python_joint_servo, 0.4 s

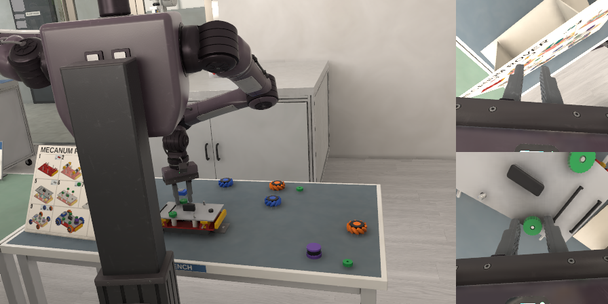R joints 56 23 -96 97 -74 -33 136, 335 -39 875, 0 0 -100, -41 91 0, 32. L joints 127 66 -125 129 -80 10 92, 373 274 1132, 0 0 -100, -84 -54 0, 22. Torso joints 884. Base. Camera -987 -320 1482, 94 8 -32, 6 -99 -9
right.servo_j([0.979, 0.394, -1.668, 1.687, -1.288, -0.580, 2.379])
right.gripper.move(0.032)
left.servo_j([2.216, 1.145, -2.184, 2.243, -1.401, 0.183, 1.605])
left.gripper.move(0.022)
torso.move(0.884)
base.move(0.000, 0.000, 0.000)

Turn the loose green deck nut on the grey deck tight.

right.servo_j([1.022, 0.385, -1.719, 1.688, -1.260, -0.547, 2.106])
left.servo_j([2.214, 1.146, -2.186, 2.242, -1.400, 0.180, 1.602])
torso.move(0.885)
